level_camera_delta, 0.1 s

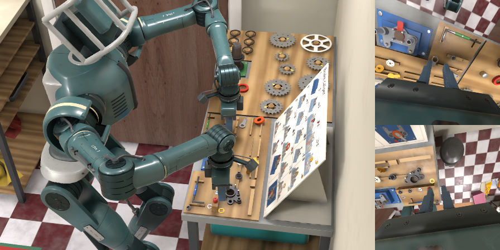R 31 1317 1173, 1 100 0, -8 0 -100, 20. L 68 1366 1511, 1 100 5, 8 -5 100, 28. Base. Camera 1428, -3 67 74, 100 5 0

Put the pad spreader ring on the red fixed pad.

R501500499500500500500 L499517494500512501500
